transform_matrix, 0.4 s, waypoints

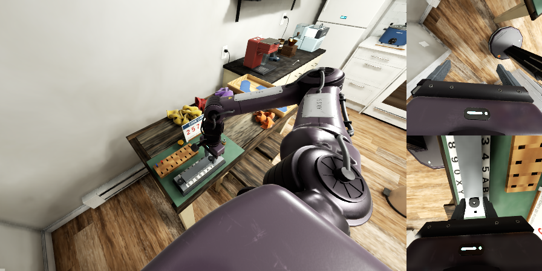R 377 -336 75, 1 1 -100, 100 -2 1, 40. L 469 275 366, 0 0 -100, -74 -67 0, 110. Base. Head -42 48. Camera 115 -53 660, 50 -45 -74, -67 -75 0
right matrix: 0.018 1.000 0.008 0.377 1.000 -0.018 0.008 -0.336 0.008 0.008 -1.000 0.075; gripper: 0.040
left matrix: 0.670 -0.742 -0.002 0.469 -0.742 -0.670 -0.001 0.275 0.000 0.002 -1.000 0.366; gripper: 0.110
base: 0.000 0.000 0.000
head: -0.730 0.835

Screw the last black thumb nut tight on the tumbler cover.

right matrix: -0.016 0.997 0.076 0.374 0.974 -0.001 0.225 -0.337 0.224 0.078 -0.971 0.090
left matrix: 0.670 -0.742 -0.002 0.468 -0.742 -0.670 -0.002 0.275 0.000 0.003 -1.000 0.367
